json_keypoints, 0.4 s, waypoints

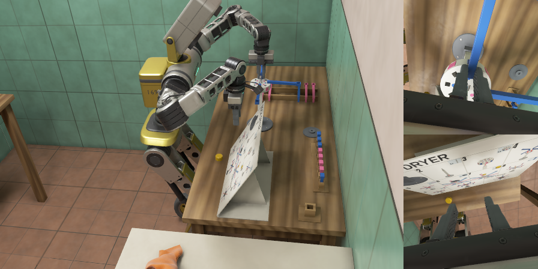R 305 -276 317, 0 0 -100, -3 -100 0, 46. L 377 184 251, 0 0 -100, 100 -3 0, 11. Base. Camera 437 -1565 1165, -17 80 -58, 99 15 -8
{"right": {"points": [304.5, -276.5, 437.1, 305.5, -243.0, 317.2, 303.6, -309.2, 316.9]}, "left": {"points": [376.8, 183.8, 371.4, 392.0, 183.4, 251.4, 361.2, 184.2, 251.4]}, "base": [0.0, 0.0, 0.000]}

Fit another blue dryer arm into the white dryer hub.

{"right": {"points": [304.4, -276.9, 437.0, 305.4, -243.1, 317.2, 303.6, -309.2, 316.8]}, "left": {"points": [376.8, 183.8, 370.6, 399.5, 183.1, 250.5, 353.6, 184.4, 250.6]}, "base": [-0.2, -0.1, 0.000]}
